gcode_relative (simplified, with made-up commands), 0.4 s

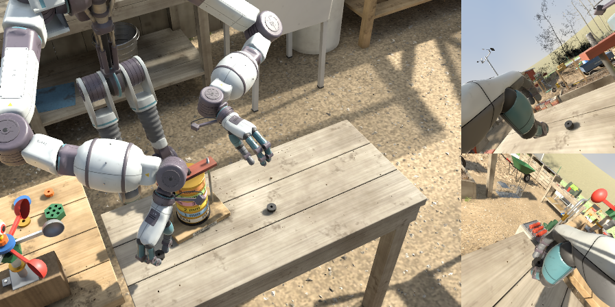R 749 -227 881, 0 0 -100, 31 -95 0, 21, tips 23 40 151, 35 80 154, 9 81 154. L 650 191 932, 60 14 -79, -77 -16 -62, 59, tips 22 -18 154, 33 -97 155, 9 -98 154. Base. Camera 1568 -449 2088, -61 36 -71, 55 83 -5

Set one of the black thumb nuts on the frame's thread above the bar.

T1 G91 G1 X-11.1 Y9.8 Z38.0 A0.1 B0.2 C16.3 S5.5
T2 G91 G1 X0.0 Y0.0 Z0.0 A0.0 B0.0 C0.0 S58.6
